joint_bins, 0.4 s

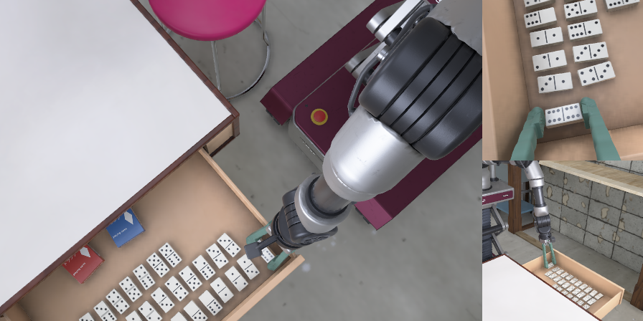R joints -8 72 0 93 39 -5 148, 628 79 641, 31 0 -95, 0 -100 0, 47. Torso joints 211. Camera 667 59 1674, -12 -14 -98, -76 65 0

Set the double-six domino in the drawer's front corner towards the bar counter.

131 130 132 130 127 123 127 118 128
